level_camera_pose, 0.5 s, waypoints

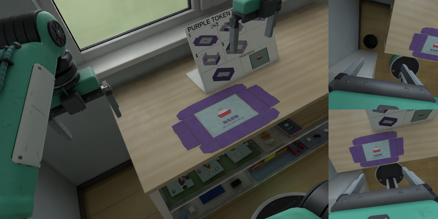R 191 311 521, 0 100 0, 90 0 43, 110. L -226 318 290, 0 100 0, 90 0 43, 110. Base. Camera 633, -13 72 68, 98 18 0
R548578380500600500590500543110 L444579322500600500590500543110 B500500500

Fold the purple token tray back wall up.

R548581383500600501588500547070 L448582326501600500590500543105
